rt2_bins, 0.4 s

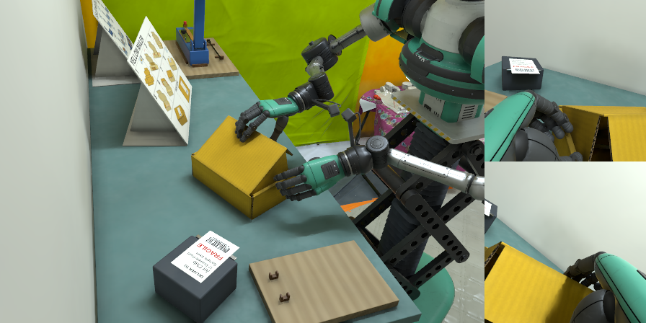R 537 -16 119, 52 8 -85, 84 14 52, 76, tips 14 3 126, 20 93 127, 4 95 125, -12 95 121, -27 95 106. L 506 110 87, 51 -60 -62, -84 -52 -17, 27, tips 17 -26 125, 21 -67 126, 4 -67 125, -12 -67 122, -28 -69 109. Base. Camera 866 865 689, -26 -79 -56, -96 29 4

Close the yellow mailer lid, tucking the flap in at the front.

0 126 128 129 129 123 128 107 127 143 125 128 119 128 128 121 128 128 125 128 128 126 129 128 128 131 128 128 128 159 128 127 128 128 128 128 128 128 128 128 128 128 128 128 128 128 128 128
